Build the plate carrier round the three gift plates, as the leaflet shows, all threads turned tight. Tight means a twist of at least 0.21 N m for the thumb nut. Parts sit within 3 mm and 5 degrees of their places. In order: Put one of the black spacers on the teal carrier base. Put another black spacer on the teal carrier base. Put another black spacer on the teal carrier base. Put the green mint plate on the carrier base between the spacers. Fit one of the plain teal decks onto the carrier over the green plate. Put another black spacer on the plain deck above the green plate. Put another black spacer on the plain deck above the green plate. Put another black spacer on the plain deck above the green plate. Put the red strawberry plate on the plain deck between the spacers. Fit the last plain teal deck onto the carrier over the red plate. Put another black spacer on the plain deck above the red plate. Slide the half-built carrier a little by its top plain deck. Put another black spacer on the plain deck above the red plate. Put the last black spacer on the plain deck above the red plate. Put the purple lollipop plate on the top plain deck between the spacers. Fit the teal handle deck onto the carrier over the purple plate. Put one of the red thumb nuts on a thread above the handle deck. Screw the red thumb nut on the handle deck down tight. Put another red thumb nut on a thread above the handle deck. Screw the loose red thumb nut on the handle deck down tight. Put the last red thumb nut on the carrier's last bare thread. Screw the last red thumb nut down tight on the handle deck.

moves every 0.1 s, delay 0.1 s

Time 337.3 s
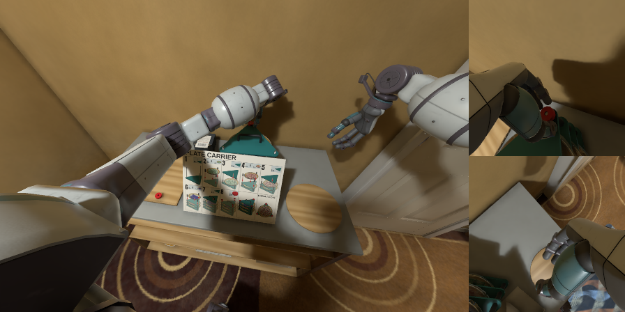C545 R605599376429570491570571504044t522526653i530590654m506590654e647546266 L524614434500600501563501422036t521470653i530414654m506414654e444582352 E522546

hold
L500500500500500500500
Lt501497500i500503500m500503500
Lt501495500i500505500m500504500
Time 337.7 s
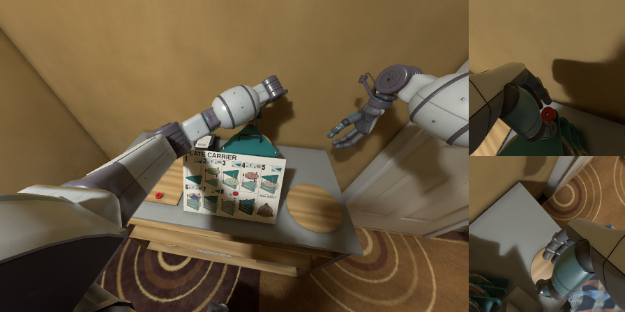C545 R605599376429570491570571504044t522526653i530590654m506590654e648546266 L524614434500600501563501422035t521470653i530414654m506414654e444582352 E522546

L500500500m500504500
Lt500501500i500505500m500504500
Li500505500m500504500
Li500505500m500504500
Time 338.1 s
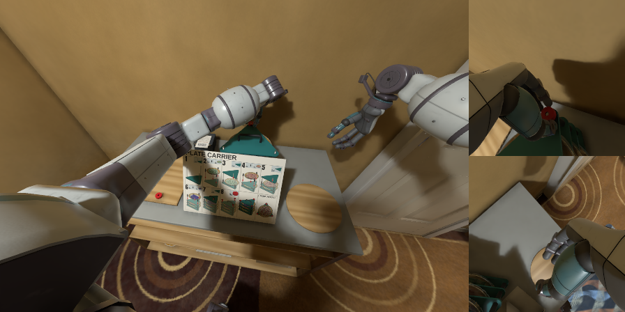C545 R605599376429570491570571505044t522526653i530590654m506590654e648546266 L524614434500600501563501422028t521468653i530420655m506419654e444582352 E522546

Li499500500m500504500
Li500499500m500504500
Lm500504500
Lt500499500i500501500m500499500
Lt501491498i500506498m500501499
Lt501487497i500509497m500503498
L501500500500505500500t501487497
